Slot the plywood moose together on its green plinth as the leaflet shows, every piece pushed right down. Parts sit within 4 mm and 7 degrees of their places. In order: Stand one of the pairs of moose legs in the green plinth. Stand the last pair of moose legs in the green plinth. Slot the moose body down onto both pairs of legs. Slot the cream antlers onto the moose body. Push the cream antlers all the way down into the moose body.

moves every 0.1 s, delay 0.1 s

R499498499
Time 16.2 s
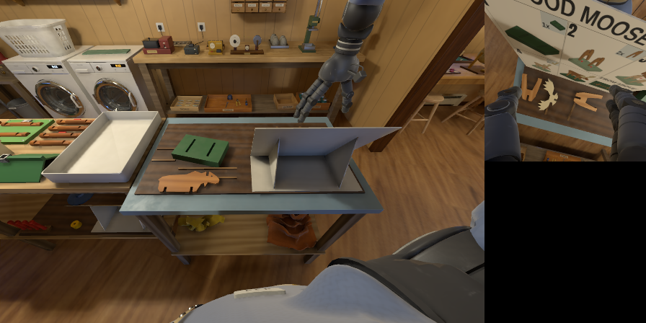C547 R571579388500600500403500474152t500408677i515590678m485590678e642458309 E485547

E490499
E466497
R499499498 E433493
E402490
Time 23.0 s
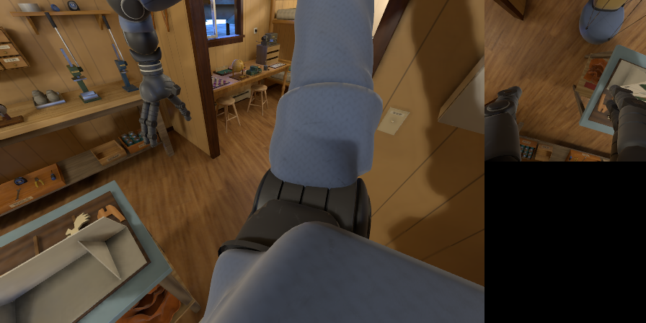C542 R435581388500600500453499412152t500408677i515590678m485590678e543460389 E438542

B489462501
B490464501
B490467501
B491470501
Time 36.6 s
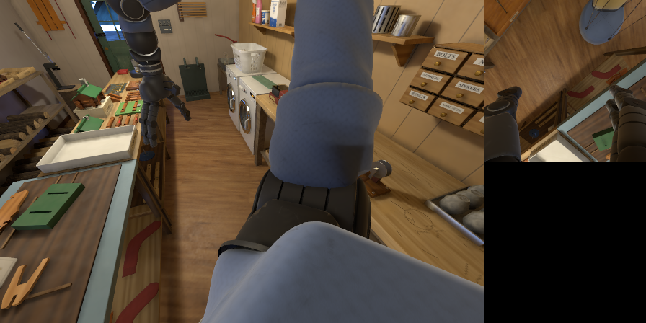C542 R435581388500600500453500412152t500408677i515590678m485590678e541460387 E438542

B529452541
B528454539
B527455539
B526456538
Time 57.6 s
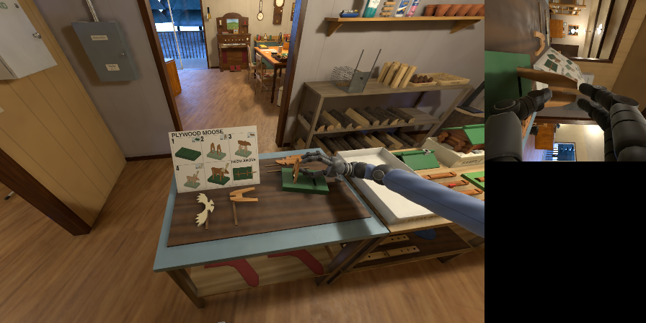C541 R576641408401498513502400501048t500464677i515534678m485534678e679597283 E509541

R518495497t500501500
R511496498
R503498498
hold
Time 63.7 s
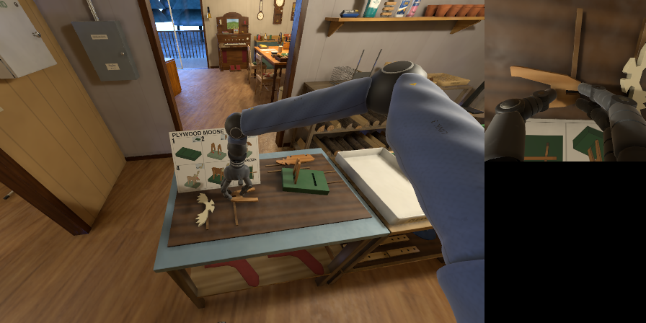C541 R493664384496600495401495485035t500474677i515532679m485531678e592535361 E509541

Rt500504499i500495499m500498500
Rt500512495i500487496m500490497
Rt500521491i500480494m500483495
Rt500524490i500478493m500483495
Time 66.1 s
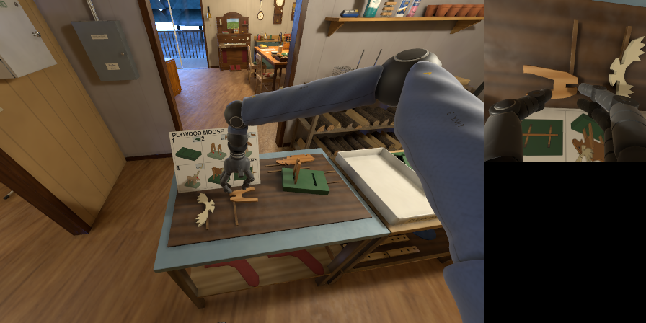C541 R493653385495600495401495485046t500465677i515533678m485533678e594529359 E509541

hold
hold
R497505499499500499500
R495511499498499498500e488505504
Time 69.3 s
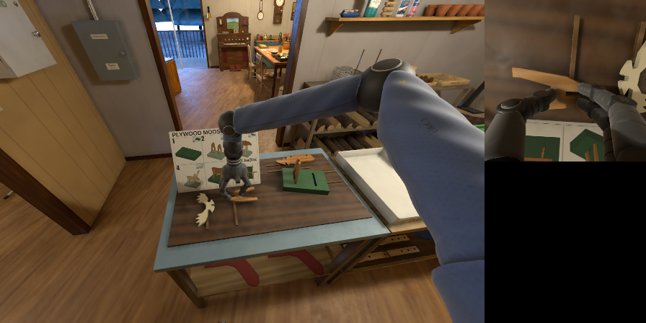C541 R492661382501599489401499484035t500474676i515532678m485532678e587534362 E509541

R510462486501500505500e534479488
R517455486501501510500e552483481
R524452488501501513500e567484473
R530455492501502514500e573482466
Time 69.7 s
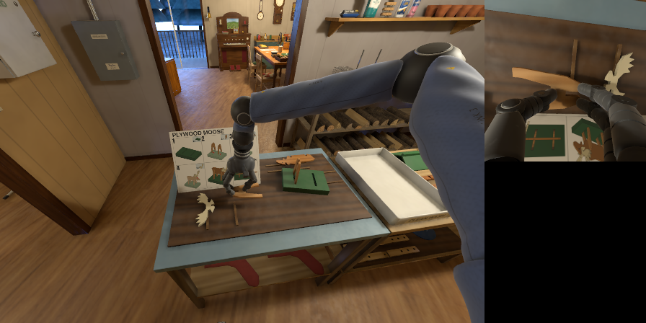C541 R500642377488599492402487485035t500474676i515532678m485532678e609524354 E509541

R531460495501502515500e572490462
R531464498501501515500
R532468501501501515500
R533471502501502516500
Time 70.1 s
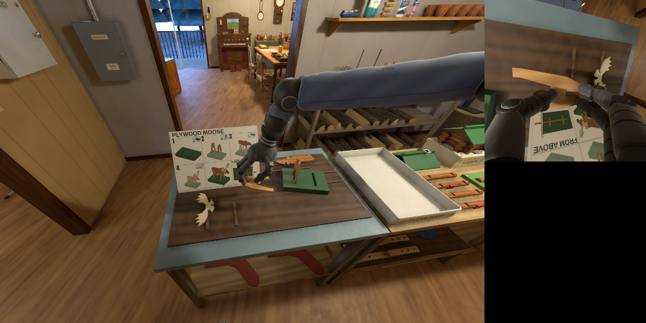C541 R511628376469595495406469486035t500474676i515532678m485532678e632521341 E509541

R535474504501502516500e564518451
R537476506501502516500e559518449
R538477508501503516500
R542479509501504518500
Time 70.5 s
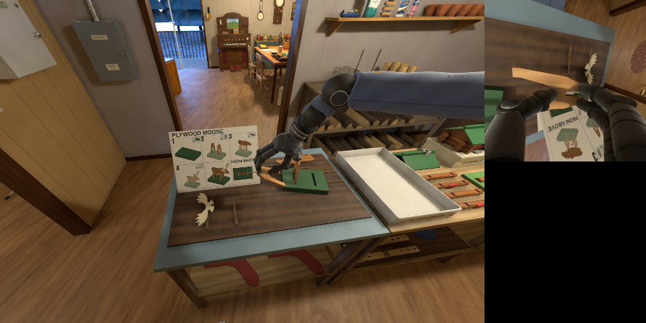C541 R526617379448585498416448489035t500474676i515532678m485532678e658527321 E509541

R545481511501504520500
R550483514501504521500e543533441
R552486516500504522500e536533445
R554490518500504524500e528534449
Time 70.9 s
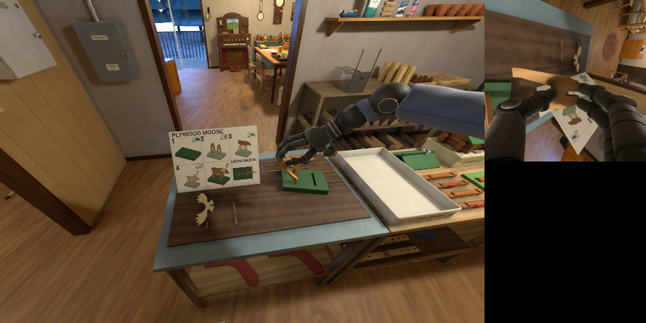C541 R549608386423563504437423493035t500474676i515532678m485532678e682543291 E509541

R555494519500505524500e522535454
R556500520500505524500e517537462
R554506521499504524500e509537473
R549513520499503523500e505539485
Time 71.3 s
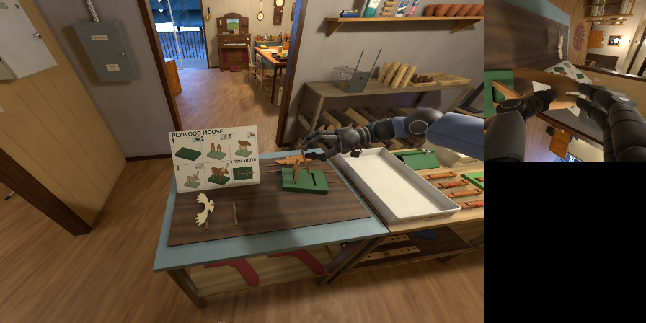C541 R571607393408537509462407496035t500474676i515532678m485532678e688553278 E509541

R543518518499503520500e501538492
R538523517499503518500e498534500
R535533516499503517500e494535507
R529541513499502515500e490540512
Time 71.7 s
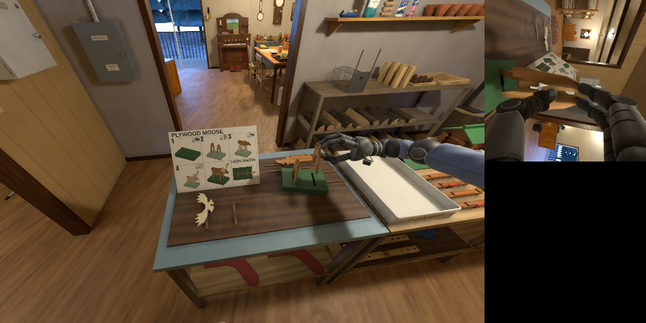C541 R592616402401507513492400498035t500474676i515532678m485532678e688570274 E509541

R519543509499501509500e489538512
R509540505e490529512
R502531503499501501500
R499522501
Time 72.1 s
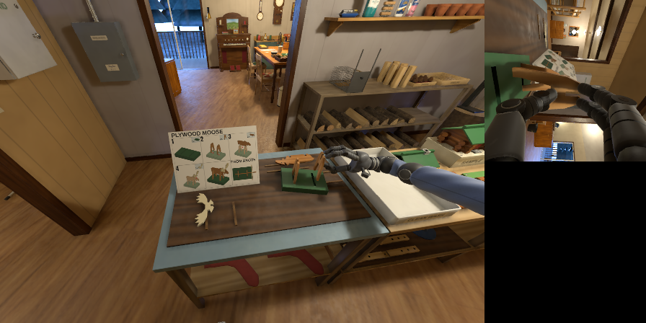C541 R599633405401499513501400500035t500474676i515532678m485532678e685581278 E509541

R498511500
hold
hold
hold
hold
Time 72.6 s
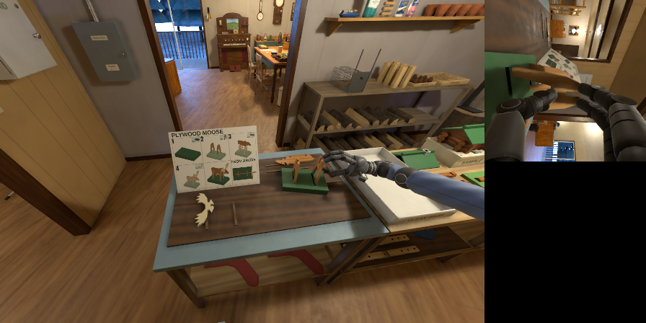C541 R599637405401499514501400500035t500474676i515532678m485532678e684583279 E509541

hold
R498497499
hold
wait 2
R499503500500499500500
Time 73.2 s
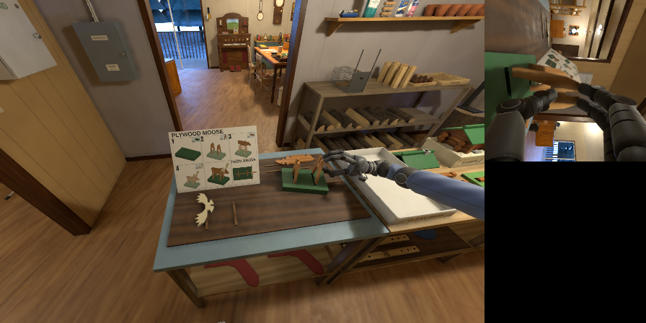C541 R598636405401499514501400500035t500474676i515532678m485532678e685582278 E509541

R498508501
R498508501
R499505500
R499503499
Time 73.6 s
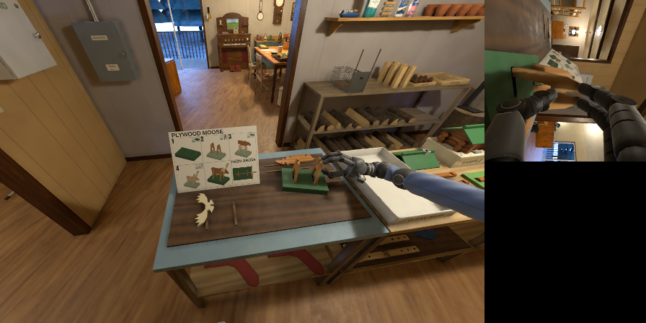C541 R598640406401499513501400500035t500474676i515532678m485532678e684584280 E509541

R499503498
hold
hold
hold
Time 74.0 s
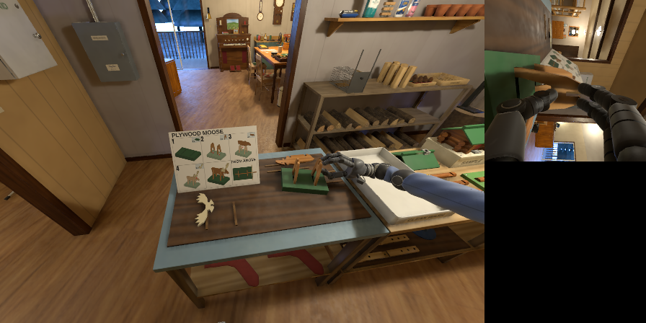C541 R598641406401499513501400500035t500475676i515532678m485533678e683585280 E509541

R499504499499500499500
R499508499
R499511498
R500511498499500499500
R500508498
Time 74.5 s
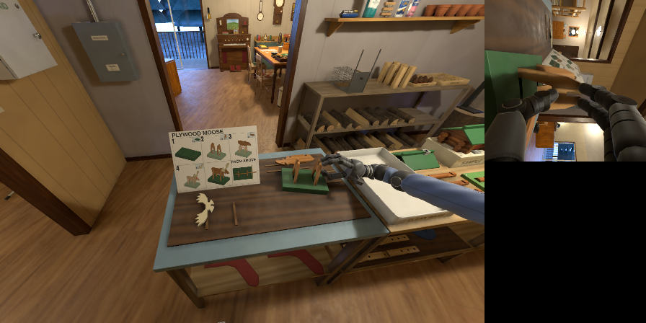C541 R598643406401499513501400500035t500476676i515533679m485534679e683586281 E509541

hold
hold
hold
R499497499499500499500t500517492i500476493m500476493
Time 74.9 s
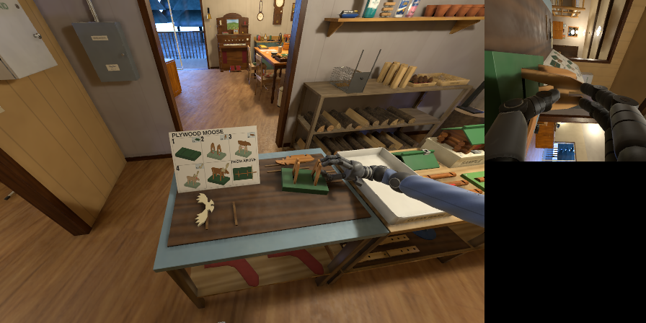C541 R598644406401498513502400500035t500479675i515536679m485537679e682587282 E509541

R498491499500500499500t500505497i500485496m500484496
R498491499t500491500i500495498m500494498
Rt500488500i500500499m500500499
R501496498t500489501i500503500
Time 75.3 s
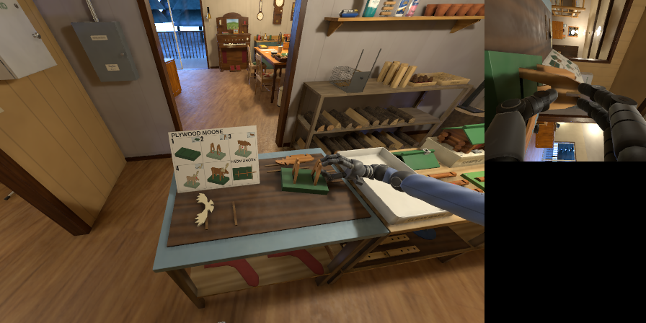C541 R598642405401499513501400500036t500473676i515531678m485532678e683586280 E509541

R505497498t500492501m500503501
R511496498t500497501
R515496497t500501500
R518495497t500501500
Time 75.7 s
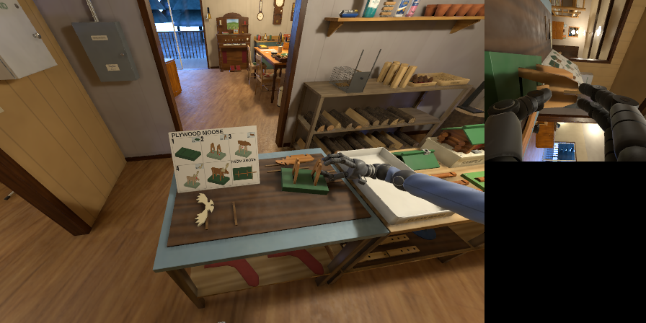C541 R601641405401499513501400500048t500463677i515534678m485534678e683585280 E509541

R517495497
R510496498
hold
R499498499
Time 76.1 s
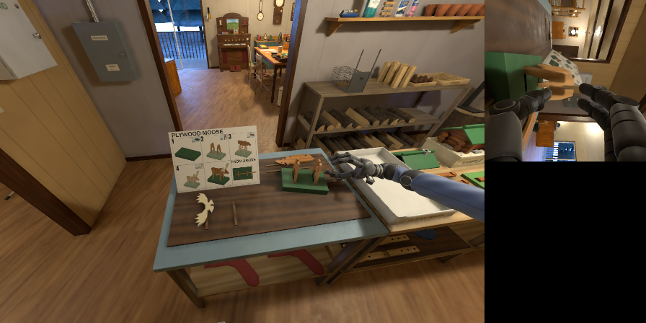C541 R608640404401499513501400500048t500464677i515534678m485534678e684584278 E509541

hold
hold
hold
R499485501503500497500t500494500i500507500m500507500
R500472503505499494500
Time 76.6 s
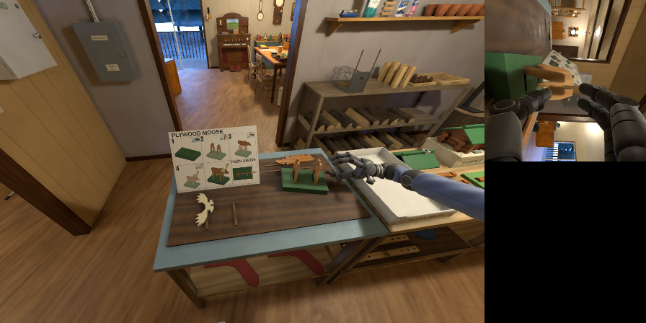C541 R608638404401500513500400499050t500463677i515535678m485535678e685582278 E509541

R499470505508498491500
R497478508510498489500
R497482510510497487500t500499500e497465515
R495486511511496485500e495463520
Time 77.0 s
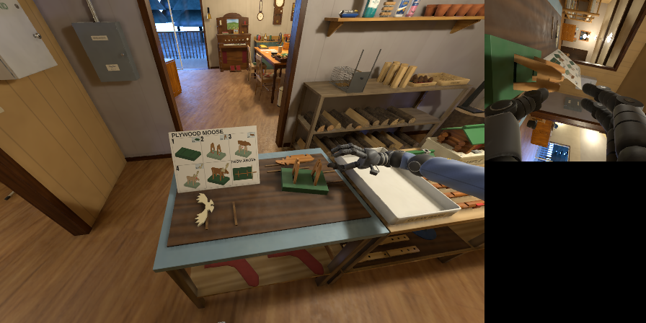C541 R608629408401513511485402485060t500458677i515541678m485541678e686567282 E509541

R494488513513495483500e493464524
R493490516515493482500e487464529
R492493518516492480500e484463533
R490495521516490479500e479462538
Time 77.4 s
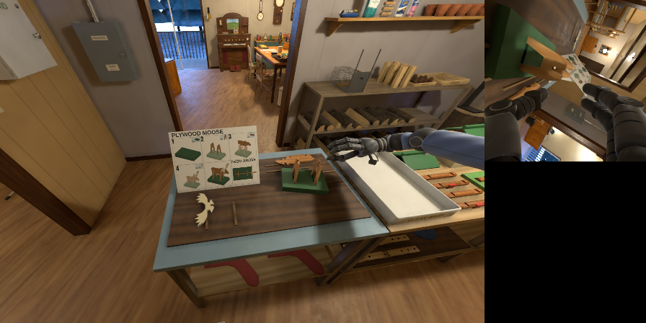C541 R605627415407536507464415463060t500458677i515541678m485541678e682552291 E509541

R490498521516488478500e474458541
R489501522515487478500
R489501522514486479500
R489505522513485479500
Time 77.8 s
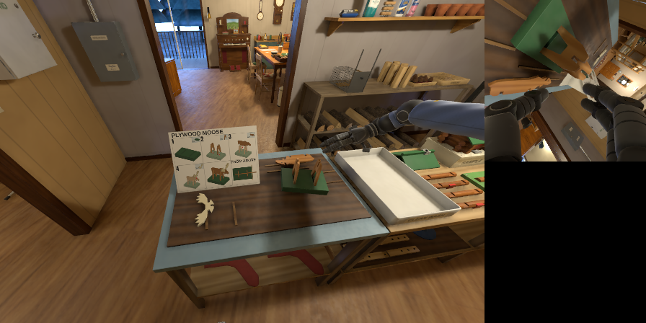C541 R602628424421561502451439437060t500458677i515541678m485541678e670533307 E509541

R489506523513483479500e457466544
R488508523512482480500e456480544
R487510523511482480500e454488544
R487511523509481480500e451492544
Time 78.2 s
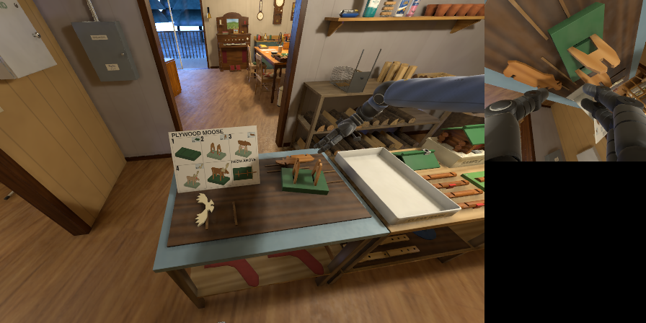C541 R599631433439579498456463418060t500458677i515541678m485541678e658523320 E509541

R486512523508480481500e447498545
R485514523507479481500e444505545
R485516523505479481500e440509544
R485517523504478482500e436513543
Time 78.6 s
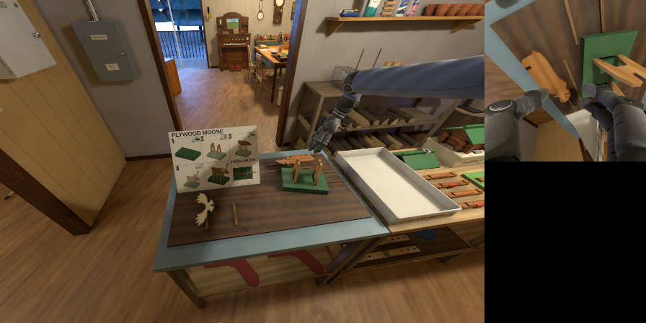C541 R595638444467594492479484404060t500458677i515541678m485541678e632521341 E509541

R485519523503478482500e432518542
R486520521502479483500e431520538
R487520517500481484500
R489519514500485488500
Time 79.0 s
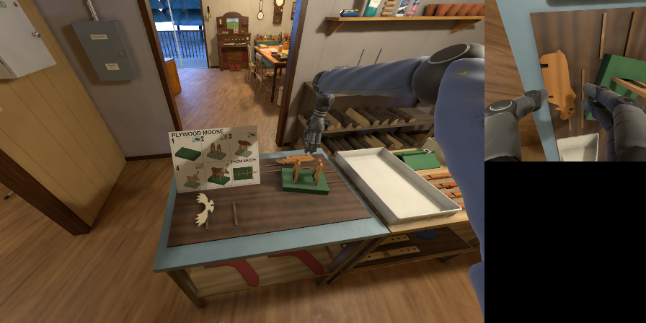C541 R591645452490599489504489401060t500458677i515541678m485541678e612525352 E509541

R491519511500491493500
R495516506500496496500
R497509502
hold
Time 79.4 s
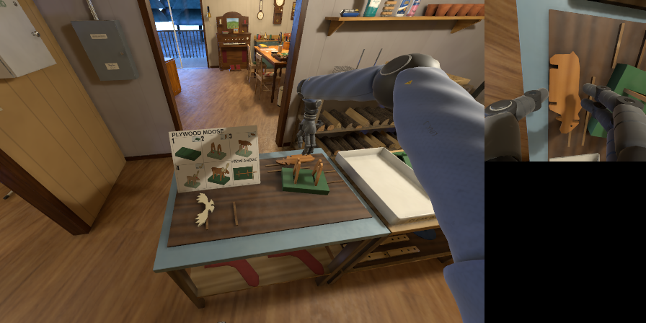C541 R589652457501599487515487402060t500458677i515541678m485541678e595531359 E509541

hold
hold
hold
hold
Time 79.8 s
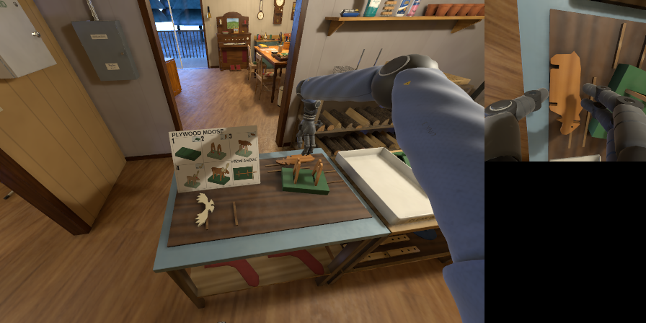C541 R589652457501599488515488402060t500458677i515541678m485541678e595531359 E509541

R499500498
hold
hold
hold
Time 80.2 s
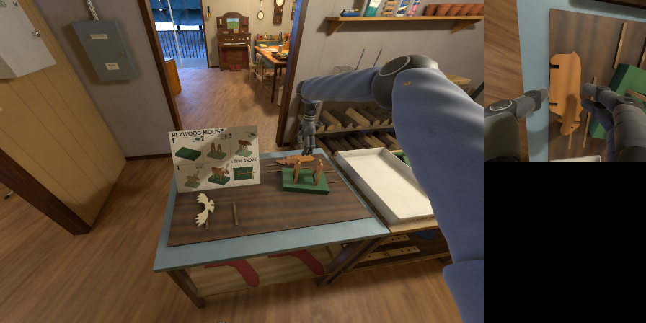C541 R589653457501599488514488402060t500458677i515541678m485541678e595531359 E509541

R498505496
R497511495500500499500
R498515495e497521504
R498515496e498524504
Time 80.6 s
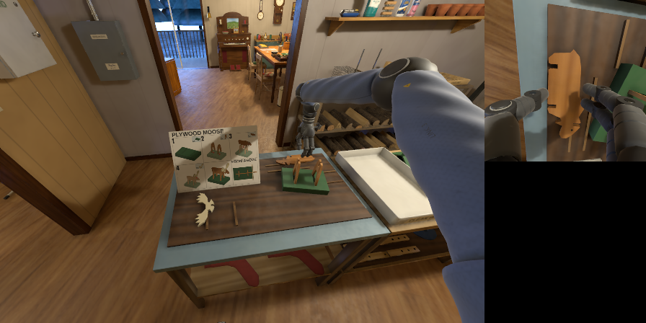C541 R588656456502599488515487402060t500458677i515541678m485541678e596532359 E509541

R499514496e496523504
R500511497
R500508497
R499506497
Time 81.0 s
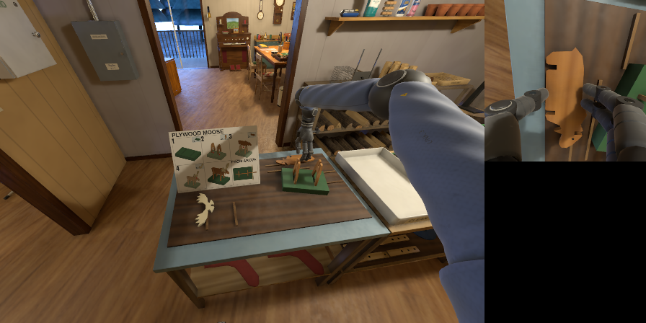C541 R589663455502599487514487402060t500458677i515541678m485541678e597539360 E509541

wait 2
Rt500499500
hold
Rt500504500i500496500m500496500
Rt500505500i500495500m500495500
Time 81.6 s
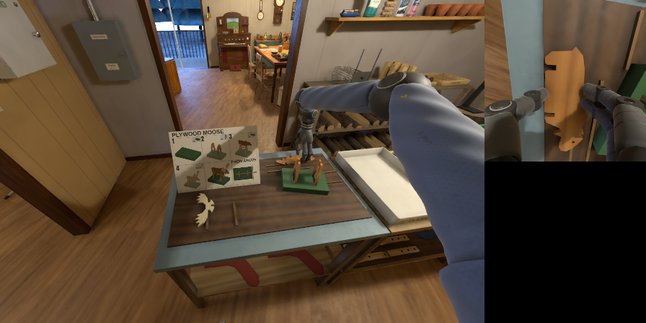C541 R589664455502599488514487402061t500458677i515541678m485541678e597540360 E509541

Rt500505500m500495500
Rt500505500i500495500m500495500
Rt500505500i500495500m500495500
Rt500505500i500495500m500495500
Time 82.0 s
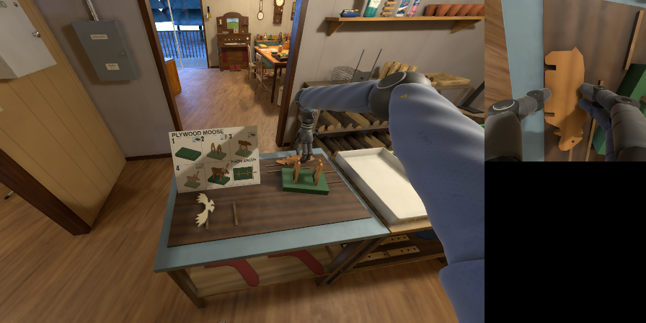C541 R589664455502599487514487402050t500463677i515535678m485537679e597540360 E509541

Rt500505499i500497499m500496499
Rt500515496i500489497m500489497
Rt500524492i500482495m500481495
Rt500527491i500479494m500479494
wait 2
R499489498
R499478497
R499465496502501504500
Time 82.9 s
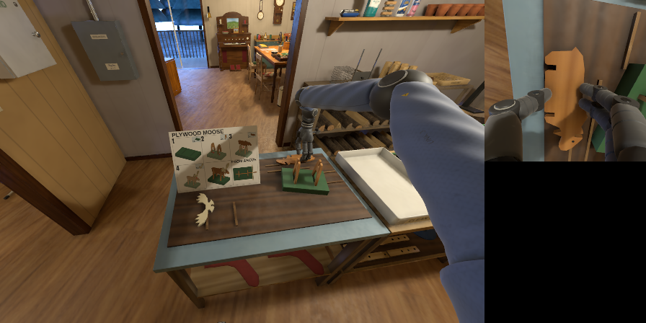C541 R589661455502599488514487402050t500464677i515535678m485537678e597539359 E509541

R499459493503501509500
R501455489504501514500e545475478
R500455487505502518500e556480471
R500458486506502520500e562490466
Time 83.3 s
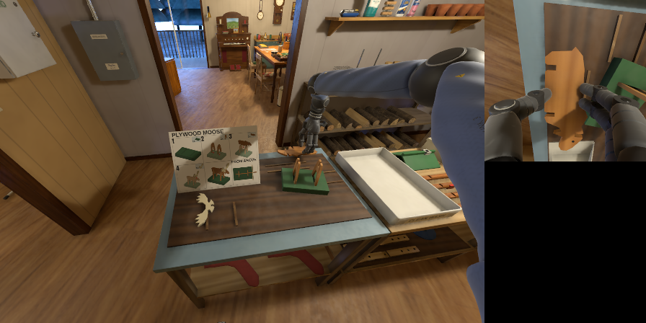C541 R588645452488599493514495401050t500464677i515535678m485537678e612527353 E509541

R499463485507502520500
R498467485507503520500
R498469484507504521500
R498472483507504522500
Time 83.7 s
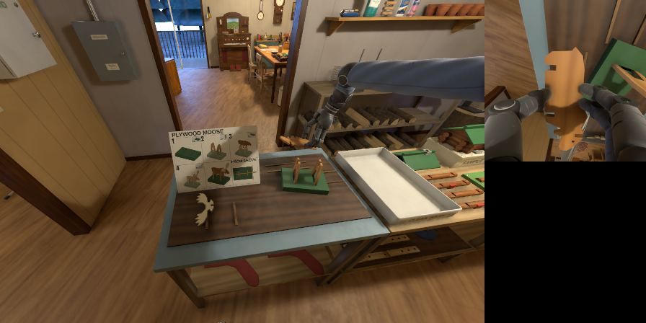C541 R587629446461592504510508401050t500464677i515535678m485537678e639524336 E509541

R499475482506508522500
R498478482503513522500
R498480482501516521500
R498483483500517520500
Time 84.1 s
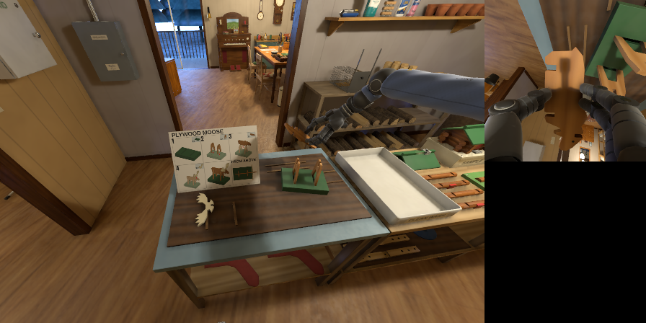C541 R586619440437576518491516402050t500464677i515535678m485537678e663535317 E509541

R498485483500518520500
R497486483499519519500
R497487483498520517500
R496488484498521516500e523528457
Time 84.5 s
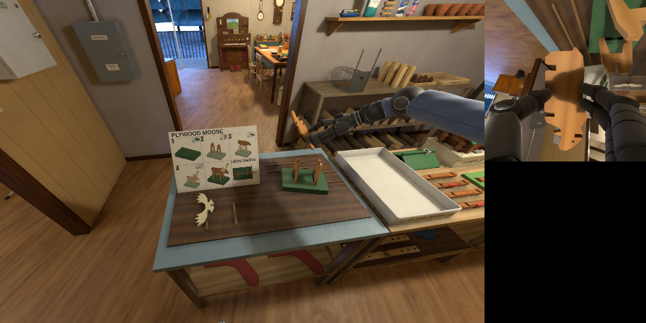C541 R585613434427558536461508408050t500464677i515535678m485537678e679551297 E509541

R496490484498521515500e519524457
R496491484498521514500e516520463
R496492485497522514500e513518466
R496493485496522515500e511517468
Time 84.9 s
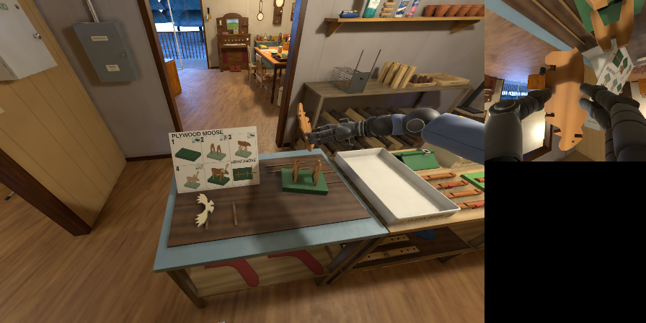C541 R584609428432546557434494425050t500464677i515535678m485537678e687561280 E509541

R496492485497521515500e509511472
R495494485497520515500
R495495486497520515500
R495496486497519516500
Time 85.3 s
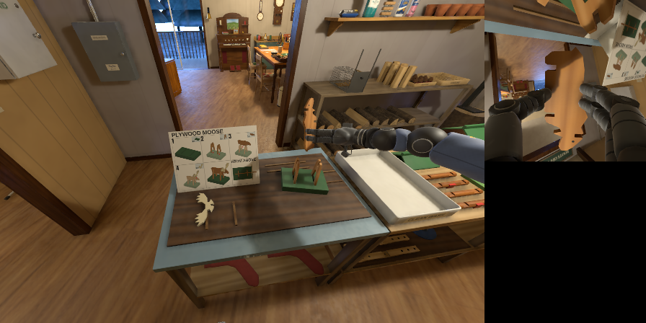C541 R583606423444536575417474450050t500464677i515535678m485537678e691565268 E509541

R495496486498519516500
R495496487498518517500
R495498487499518518500
R496499487499517518500
